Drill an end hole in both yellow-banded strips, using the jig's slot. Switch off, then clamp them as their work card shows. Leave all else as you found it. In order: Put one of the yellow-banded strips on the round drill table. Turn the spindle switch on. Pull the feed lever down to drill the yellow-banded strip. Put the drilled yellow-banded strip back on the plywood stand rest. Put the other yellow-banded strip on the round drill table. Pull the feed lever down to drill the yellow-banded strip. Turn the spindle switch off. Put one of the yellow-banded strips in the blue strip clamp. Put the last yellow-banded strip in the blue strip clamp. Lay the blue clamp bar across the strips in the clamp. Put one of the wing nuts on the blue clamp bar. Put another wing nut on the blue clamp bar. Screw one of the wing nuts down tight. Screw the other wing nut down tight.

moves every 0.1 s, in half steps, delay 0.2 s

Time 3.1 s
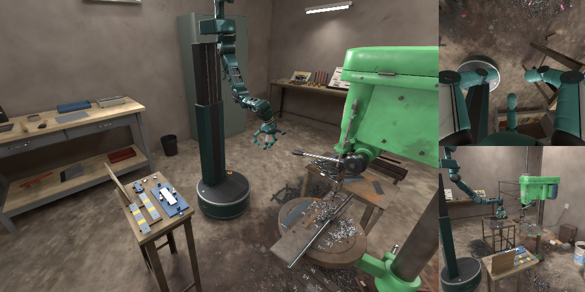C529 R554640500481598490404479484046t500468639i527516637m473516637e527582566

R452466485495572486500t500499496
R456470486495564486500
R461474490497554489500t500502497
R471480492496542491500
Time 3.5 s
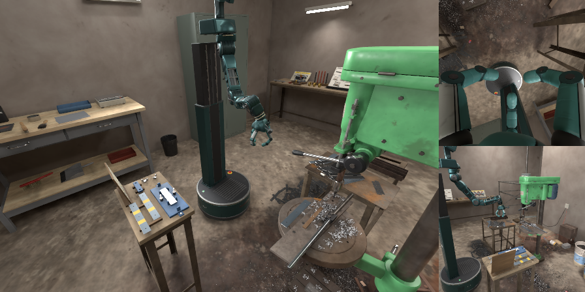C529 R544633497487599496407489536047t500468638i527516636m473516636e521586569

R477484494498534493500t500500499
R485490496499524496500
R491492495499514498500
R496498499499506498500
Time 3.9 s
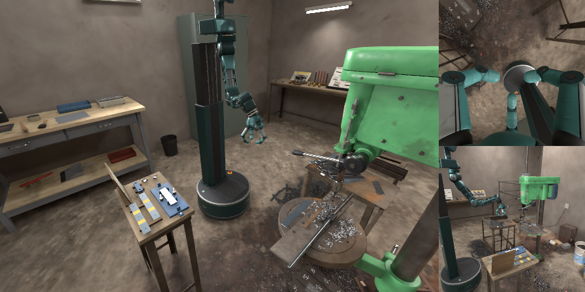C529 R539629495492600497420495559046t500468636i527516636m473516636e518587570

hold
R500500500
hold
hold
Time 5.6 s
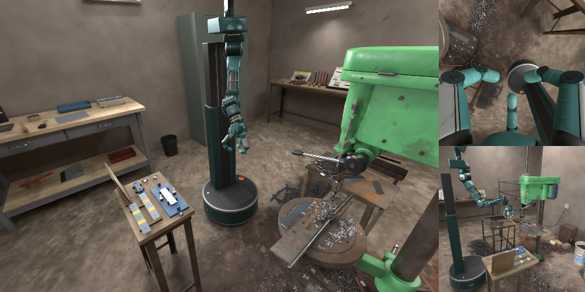C529 R508629463492600499447496585047t500468636i527516636m473516636e515588541

B553496420
B554496419
B554496417
B554495417
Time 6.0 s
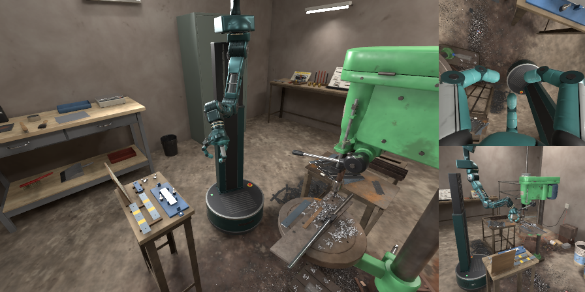C529 R486629449493600501466496594047t500468636i527516636m473516636e508588521

B555495417
B554496420
B552496423
B550496424
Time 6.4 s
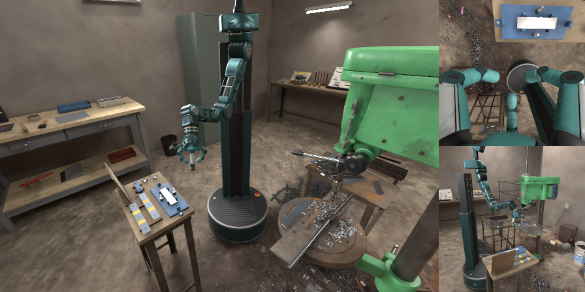C529 R456629440493600503490496599047t500468636i527516636m473516636e495588504

B548496427
B545496432
B541497437
B538497444
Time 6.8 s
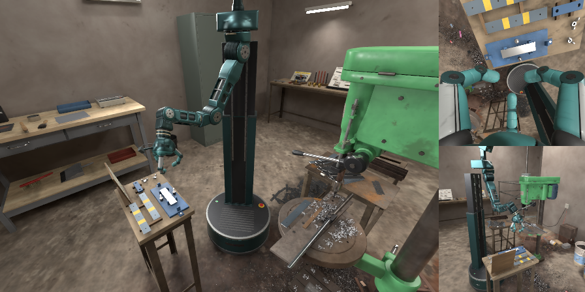C529 R424629437494600505516496599047t500468636i527516636m473516636e481588491

B534497450
R502498501 B530498456
B525498465
B520498471
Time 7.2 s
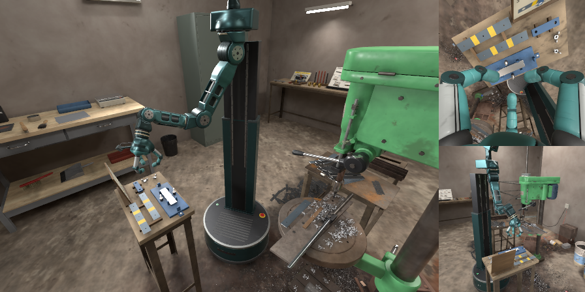C529 R404629440495600506531496595047t500468636i527516636m473516636e469588485

B515499478
R502498501 B510499487
R504498499 B505499493
hold
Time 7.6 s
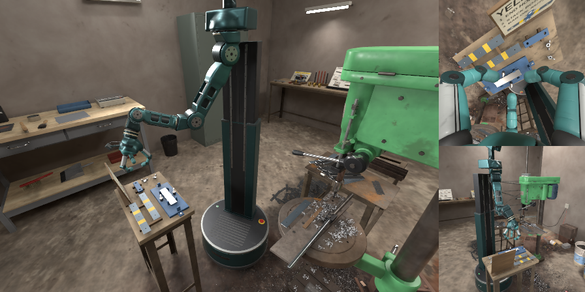C529 R396629442495600506538496593047t500468636i527516636m473516636e463588482

hold
hold
hold
hold
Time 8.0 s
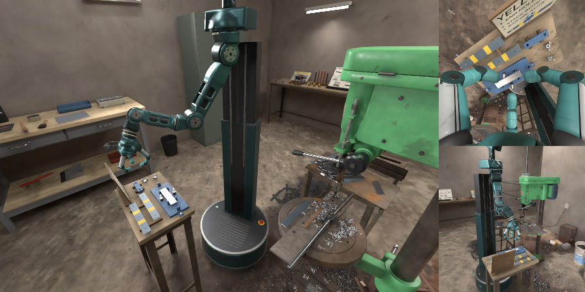C529 R396629442495600506538497592047t500468636i527516636m473516636e463588481

hold
hold
hold
R500502500 B500500500
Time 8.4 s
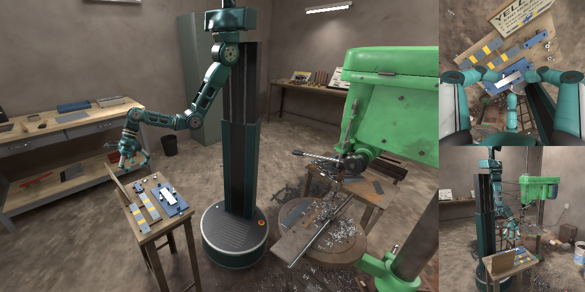C529 R395629442495600506538496592047t500468636i527516636m473516636e463588481

R500510500e500512500
R500526500e500528500
R500542500e500540500
R500552500e502544501
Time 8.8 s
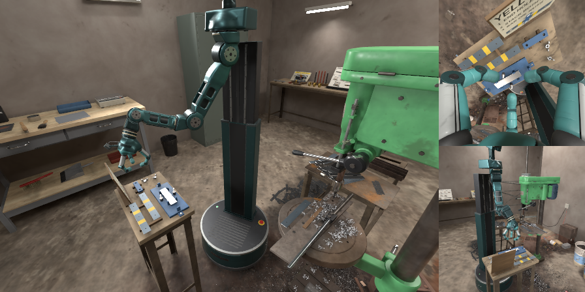C529 R395630442495600506538497592047t500468636i527516636m473516636e463590481

R500550500e502544501
R500544500e502542501
R500542500e500542500
R500542500e500542500
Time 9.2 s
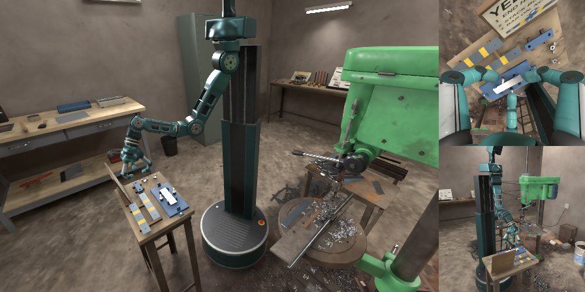C529 R395642442495600506538496592047t500468636i527516636m473516636e463600482

R500542500e500542500
R500536500e500540500
R502524501e498538499
hold
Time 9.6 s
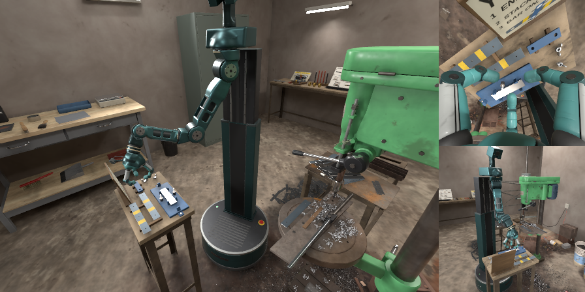C529 R395651442495600506538496592047t500468636i527516636m473516636e463609482

R500500500
hold
hold
R500502500
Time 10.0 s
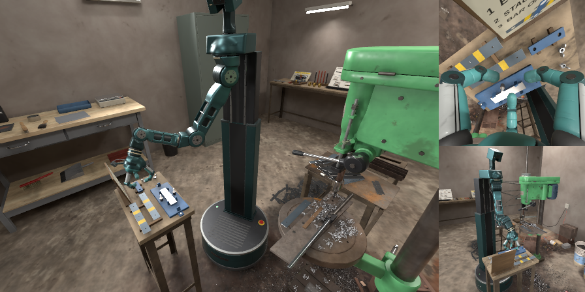C529 R395652442495600506538496592047t500468636i527516636m473516636e463611481

R503506497
R512518493499500502500
R520534487499498504500
R525556478499498502500
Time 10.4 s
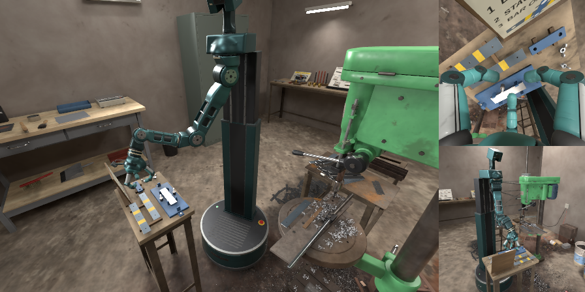C529 R397655441495600505538497592047t500468636i527516636m473516636e464612482

R522564471
R515556473501498498500
R507536481501498498500
R500518492501500498500
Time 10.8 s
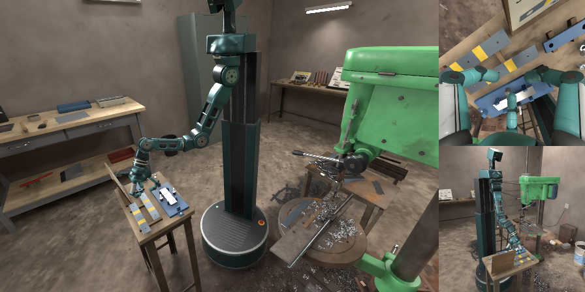C529 R401666436495600506537496593047t500468636i527516636m473516636e468614481

hold
hold
R502498501
hold
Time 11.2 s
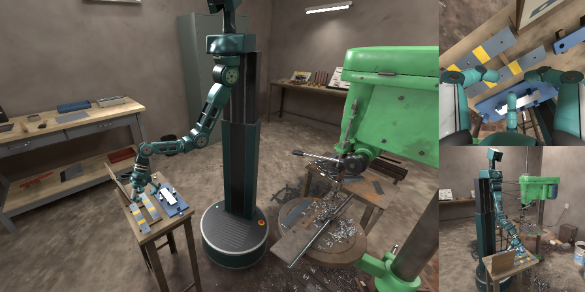C529 R401668435496600506537496593047t500468636i527516636m473516636e468613480

hold
hold
R495514505
R491528512
R485540517
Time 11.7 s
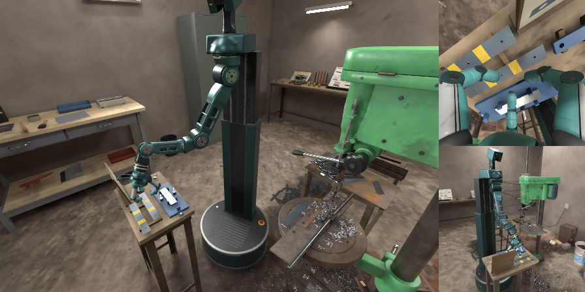C529 R401668435495600506537496593047t500468636i527516636m473516636e468613480

R484546521
R485542517
R488530513t500502500i498499500m502499500
R494516507t500508500i493496500m507496500
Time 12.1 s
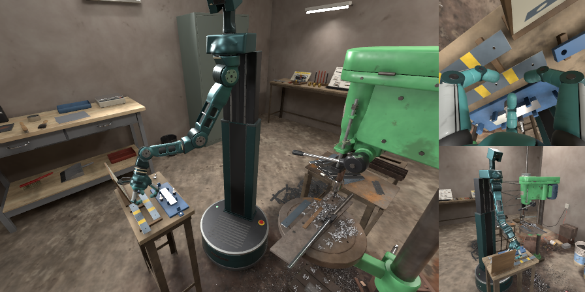C529 R398678439496600506537496593047t500468636i527516636m473516636e466613481

R496510501t500511500i490494500m510494500
Rt500508500i493496500m507496500
Rt500501498i499499498m502499498
Rt500501497i501500498m504498497
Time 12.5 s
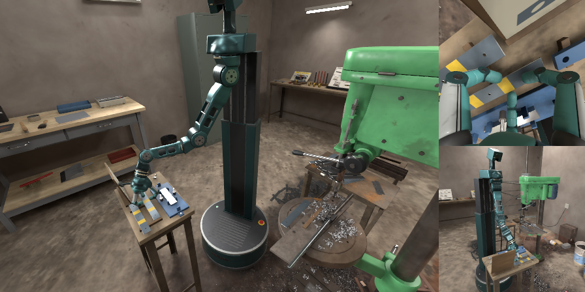C529 R397680440494600505537497593033t500474638i519511636m477513638e466613482

Rt500502497m504498496
Rt500505498i497498499m506496497
Rt500506498i496498499
Rt500507498m507496497
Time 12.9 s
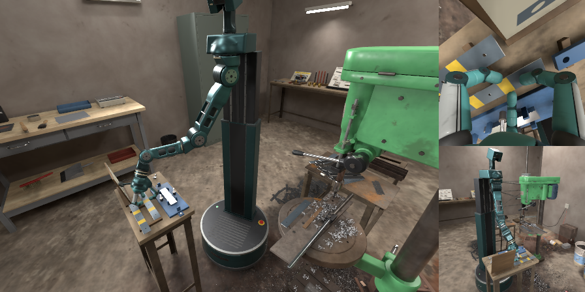C529 R397680440495600506537497593034t500473636i519511634m477513636e465613482

Ri497498498m508495496
R500502500
Rt500507497i498499499m510494495
R500500500
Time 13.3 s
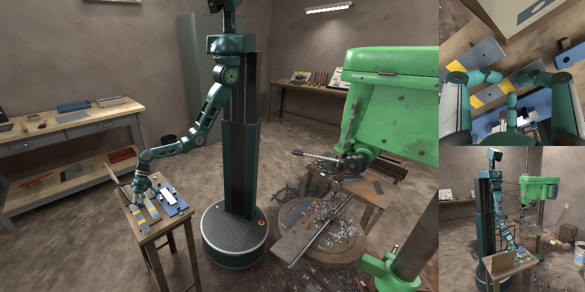C529 R397680440495600506537497593030t500474637i515509632m477513637e465613482

R500490500
R500476500t500508496i498499499m511494494
R501458498t500509494m511493493
R501448498
R500452500
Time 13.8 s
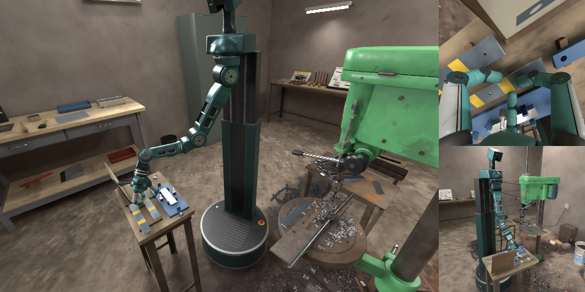C529 R397675440495600506537496593028t500474638i513508632m478513636e466613482

R500464500
R500480500
hold
hold
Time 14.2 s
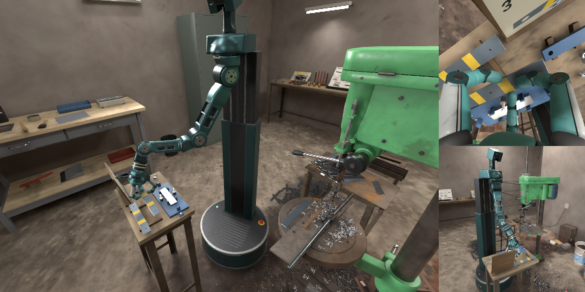C529 R397668440495600506537496593028t500474637i513507631m478513636e466613482

hold
R506496491500494500500
R511490480499486498500
R519484466499476498500t500510494m510494495
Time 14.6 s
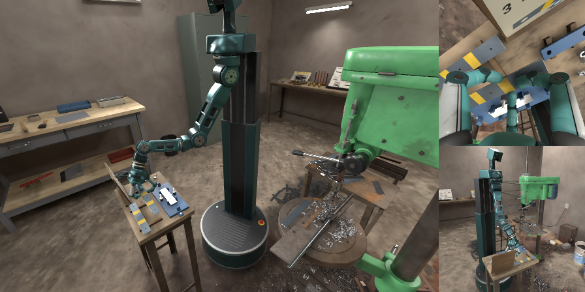C529 R398667439495600506534496594028t500474637i513507631m478513636e466613481

R529480454501468496500
R543478439501458496500
R554478430501448496500
R570484424501436496500
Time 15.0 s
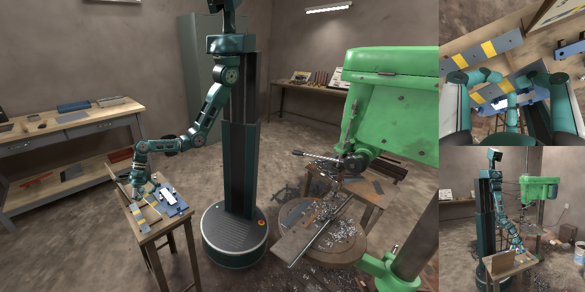C529 R404664430496600506513495599028t500474638i513507631m478513636e465611477

R585492421501428496500
R599506425503424497500
R604514430504422499500
R607524442504420501500
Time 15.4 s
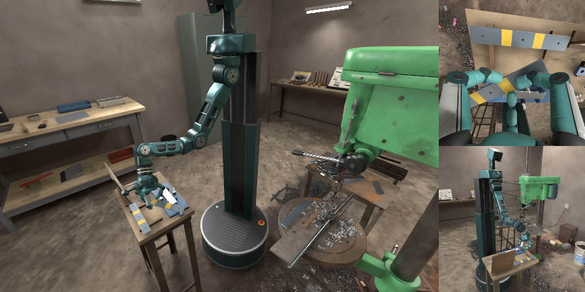C529 R421662413495600506462493592028t500474638i513507631m478513636e468609469

R610532453504420501500
R613540466503418503500
R611544474501418502500
R607550485501418502500
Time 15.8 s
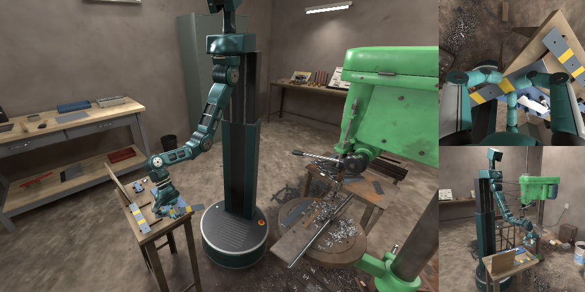C529 R447670402488599503413488548028t500474638i513507631m478513636e476610462

R603552494503418505500
R598552504502418507500
R592552512503418505500
R586550519503418505500
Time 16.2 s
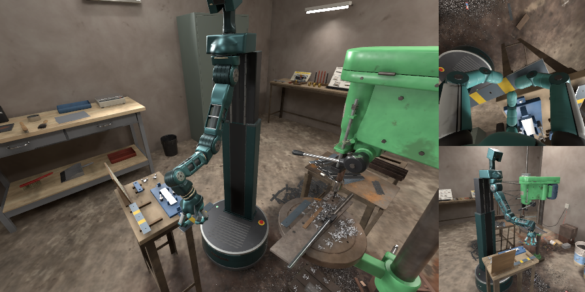C529 R469682401484599497402483489028t500474638i513507631m478513636e487613461

R583548524501418504500
R579546529501418504500
R576542533502418507500
R572538534502418507500
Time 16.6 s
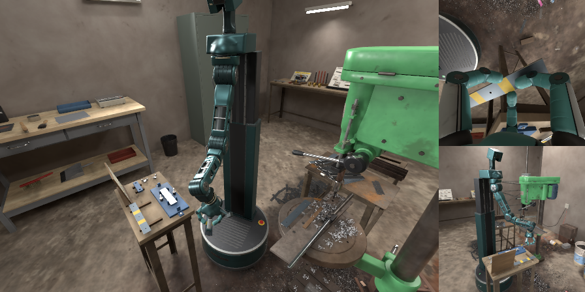C529 R484691406484598489422480440028t500474638i513507631m478513636e496616464

R569534535502418507500
R567528535502418507500
R565522536502418509500t500510493i500499500m509493495
R562516537504418509500
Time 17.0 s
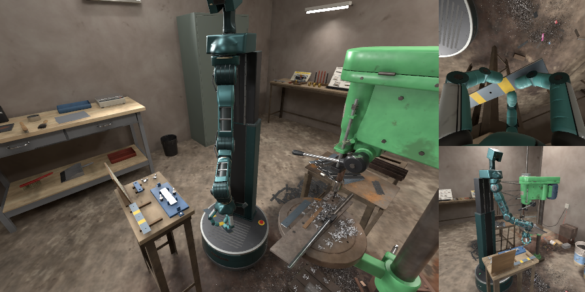C529 R500699413488597481472478407028t500474638i513507631m478513636e505620471

R561508537504418509500
R561502537502418509500
R560498539501418511500
R560490539501420513500
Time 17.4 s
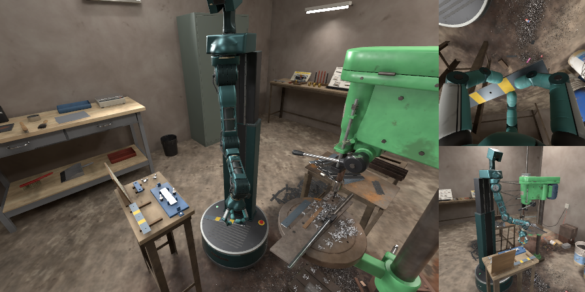C529 R513701421494597477533480408028t500474637i512507631m478513637e510623480

R560484539501420513500
R564478540501418513500m509493495
R566472540501418513500
R568466541499420512500
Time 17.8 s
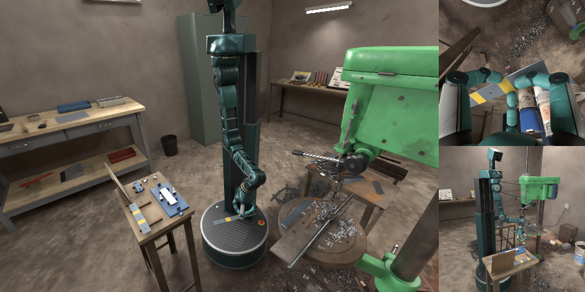C529 R526698429500597475581486443028t500474637i512507631m478513637e511625491

R569462543498420514500m509493495
R571456544498418514500m509493495
R577452543498418514500m509493495
R583452545500420515500m509493495
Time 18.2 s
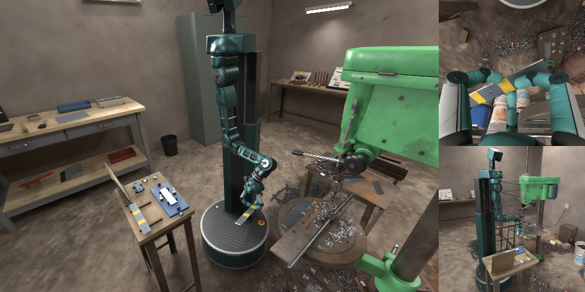C529 R544688439505597476600497508028t500474637i512507631m478513637e509625498

R587452546504420516500m509493495
R591454547506422516500m509493495
R591458545508428517500m509493495
R582462541508436517500m509493495
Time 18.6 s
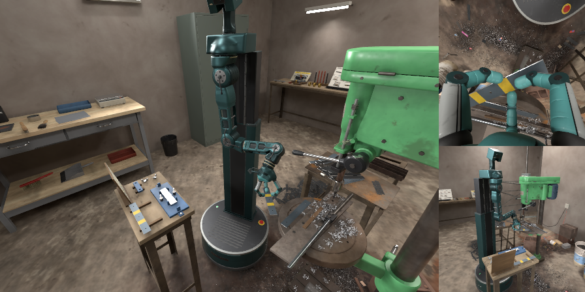C529 R560680448506598481582506556028t500474637i512507631m477513637e512625498

R571466536508444515500m509493495
R558474530507456512500m509493495
R546480523506466510500m509493495
R531486517505476505500m509493495
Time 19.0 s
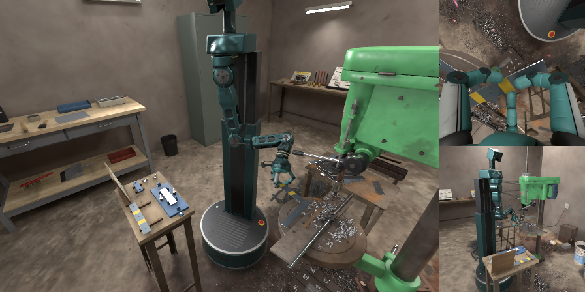C529 R576673457500599488551510585028t500474637i512507631m477513637e521624497

R520490511503486503500m509493495
R509494505500494500500m509493495
Rm509493495
Rm509493495
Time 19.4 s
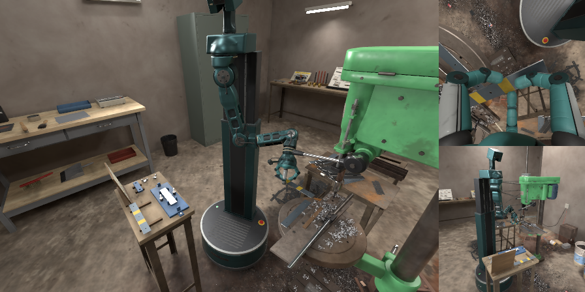C529 R581671459498600490540510591028t500474637i512507631m477513637e525623496

R500498500m509493495
Rm509493495
Rm509493495
Rm509493495
R500500500500498500500m509493495
Rm509493495
Rm509493495
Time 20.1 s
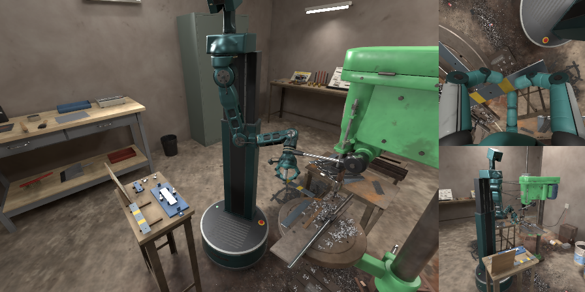C529 R581670459499600490540509591028t500474637i512507631m477513637e525623497

R501500502m509493495
R512504509m509493495
R528510520m509493495
R550518536501498498500m509493495
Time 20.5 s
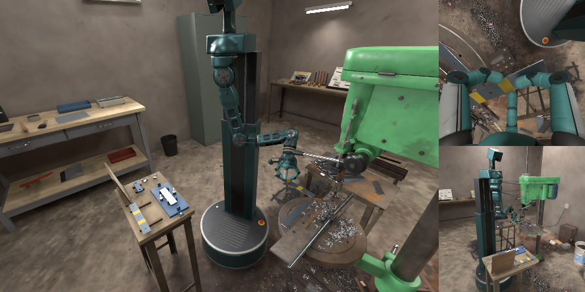C529 R582671460498600490539509592028t500474637i512507631m477513637e525623497

R568526549503496497500m509493495
R573528553505496495500m509493495
R568528549m509493495
R545530533m509493495
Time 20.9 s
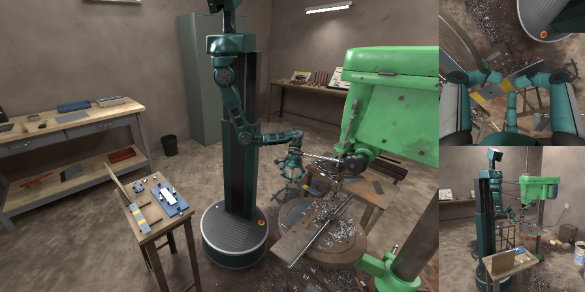C529 R596677470500600493537506593028t500474637i512507631m477513637e535620498

R521528516501498498500m509493495
R505518503m509493495
R498504499501500498500m509493495
R498498499m509493495
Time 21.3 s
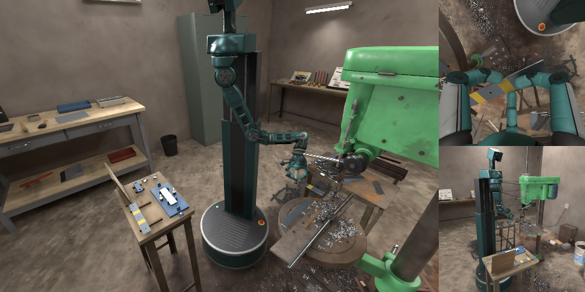C529 R601682474501600493536506593028t500474637i512507631m477513637e541618499

Rm509493495
Rm509493495
Rm509493495
Rm509493495
Rm509493495
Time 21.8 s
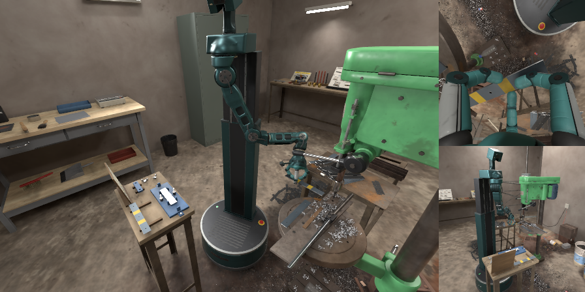C529 R601682474501600493537506593028t500474637i512507631m477513637e541618499

Rm509493495
Rm509493495
Rm509493495
R505500497502500501500m509493495
R508500492m509493495
R511500489501500502500m509493495
R509500490501500502500m509493495
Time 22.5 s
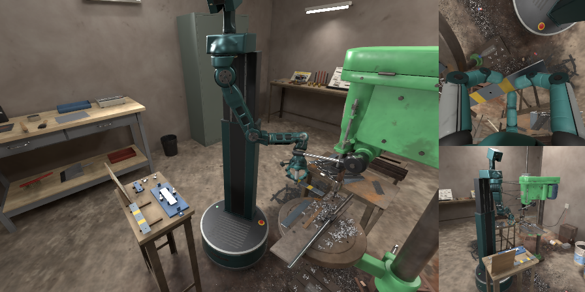C529 R601682473501600494537505593028t500474637i512507631m477513637e542617498

R506500491502500501500m509493495
R503502495502500501500m509493495
R503502497m509493495
R505502497502500501500m509493495
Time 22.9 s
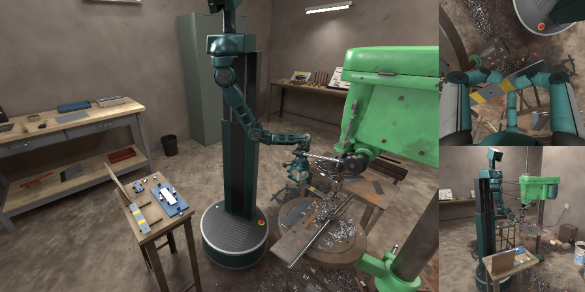C529 R603683471499600496537504593028t500474637i512507631m477513637e545616497

R506502493m509493495
R507500489m510493495
R504500493m510493495
Rm510493495
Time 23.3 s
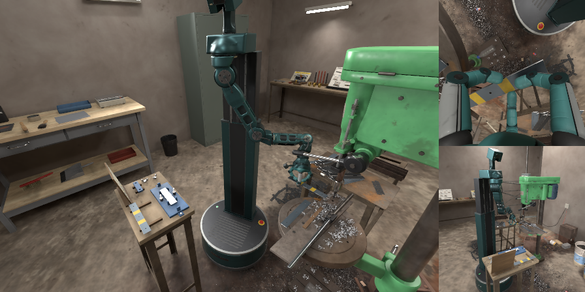C529 R604683470499600497537503593028t500474637i512507631m477513637e546615496

Rm510493494
Rm510493494
Rm510493494
Rm510493494
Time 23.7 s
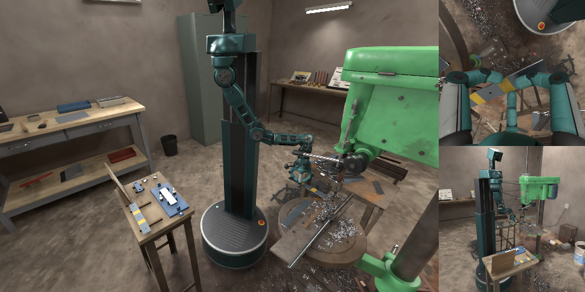C529 R604683470499600497537503593028t500474637i512507631m477513637e547615496

Rm510493494
Rm510493494
Rm510493494
Rm510493494
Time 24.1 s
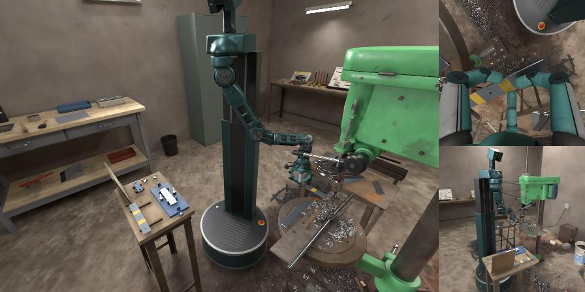C529 R604683470499600497537503593028t500474637i512507631m477513637e547615496

R504500493498500499500m510493494
R509502484m510493494
R514502479499500498500m510493494
R516502477497500497500m510493494
R519500476m510493494
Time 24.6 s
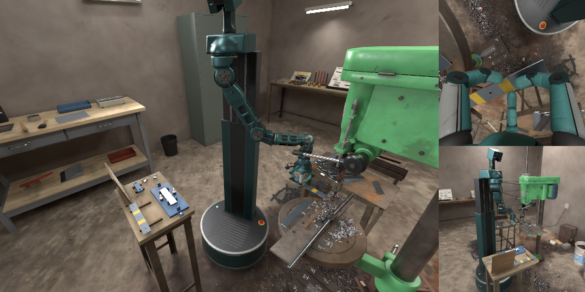C529 R606684467499600496537504593028t500474637i512507631m477513637e548614495

R521500477497500497500m510493494
R518500478497500497500m510493494
R515500481m510493494
R512500487496500499500m510493494
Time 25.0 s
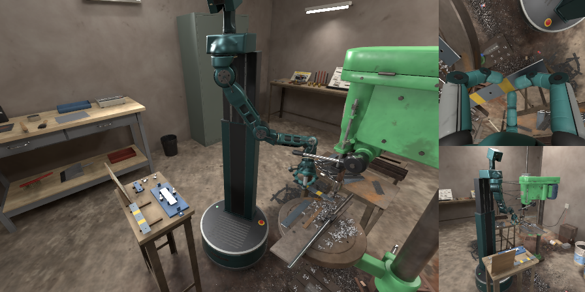C529 R610684462501600494536505593028t500474637i512507631m477513637e553611493

R509500490m510493494
R506500491m510493494
R506498491m510493494
Rm510493494
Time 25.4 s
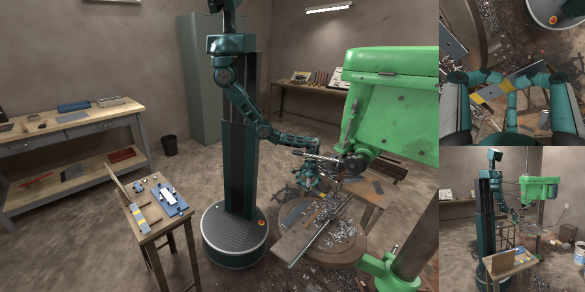C529 R612685460501600493536506593028t500474637i512507631m477513637e556609492

Rt500509494m510493494
Rm510493494
Rm510493494
Rm510493494
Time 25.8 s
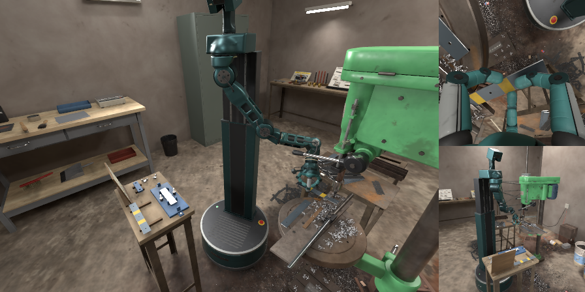C529 R612685459501600493536506593028t500474637i512507631m477513637e556609492

Rm510493494
Rm510493494
Rm510493494
Rm510493494
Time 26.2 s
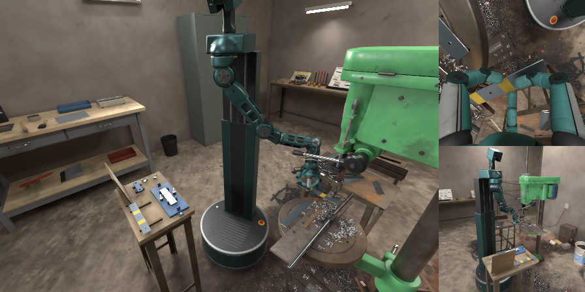C529 R612685459501600493536506593028t500474637i512507631m477513637e556609492

Rm510493494
Rm510493494
Rm510493494
Rm510493494
